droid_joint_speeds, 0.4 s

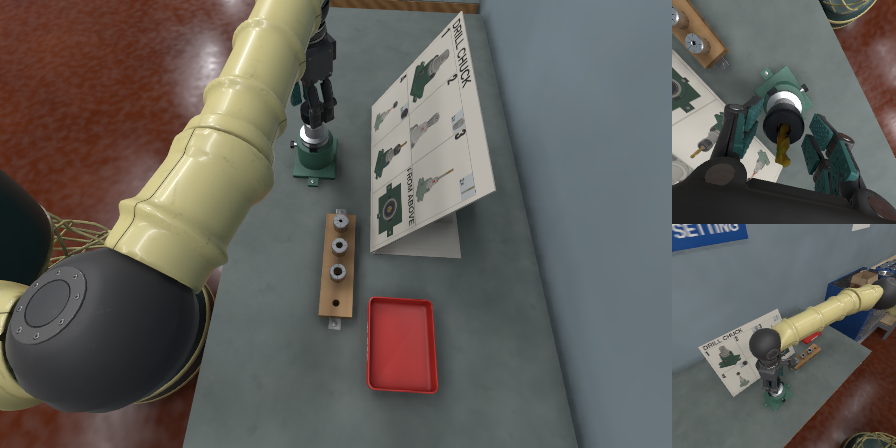R joints 103 11 85 84 102 88 -134, 762 157 172, 1 0 -100, -43 90 0, 62. Torso joints 610. Camera 729 -357 668, 8 44 -89, 99 -15 1

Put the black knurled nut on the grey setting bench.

[0.10, -0.02, -0.14, -0.01, 0.12, -0.10, 1.93, 0.44, 0.000]
